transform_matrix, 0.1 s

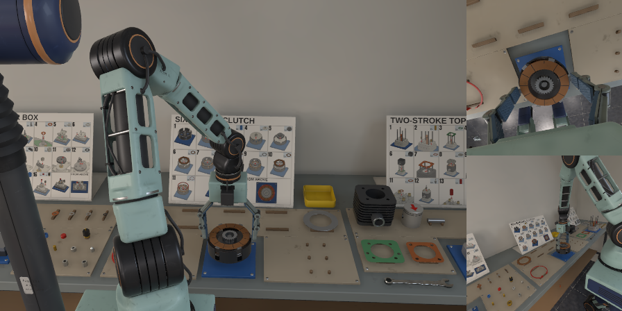R 397 -110 85, 0 0 -100, 1 -100 0, 120. Base. Camera -544 -196 824, 88 7 -47, 7 -100 -2
matrix: 1.000 0.011 0.003 0.397 0.011 -1.000 0.002 -0.110 0.003 -0.002 -1.000 0.085; gripper: 0.120
base: 0.000 0.000 0.000

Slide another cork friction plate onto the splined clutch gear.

matrix: 1.000 0.011 0.003 0.397 0.011 -1.000 0.002 -0.110 0.003 -0.002 -1.000 0.083; gripper: 0.117
